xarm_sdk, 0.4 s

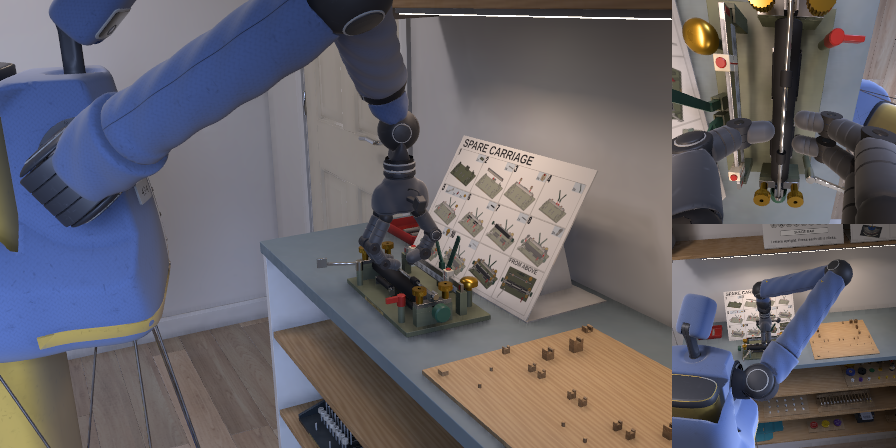R 634 -136 83, 1 1 -100, -98 -20 -1, 20, tips 0 -22 159, 15 20 160, -15 20 160. Base. Camera 323 -1454 597, 13 94 -30, 99 -15 -5
arm.set_servo_cartesian([633.7, -135.9, 83.4, -179.6, 0.5, -78.6])
arm.set_gripper_position(110)
arm.move_thumb(0.0, -21.9, 158.7)
arm.move_index(15.2, 20.4, 160.2)
arm.move_middle(-15.2, 20.3, 160.3)
base.move(0.0, 0.0, 0.0)

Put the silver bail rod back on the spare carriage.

arm.set_servo_cartesian([622.3, -138.1, 142.9, -179.7, 0.4, -78.5])
arm.set_gripper_position(282)
arm.move_thumb(0.0, -38.4, 163.6)
arm.move_index(15.2, 40.8, 169.1)
arm.move_middle(-15.2, 40.8, 169.3)
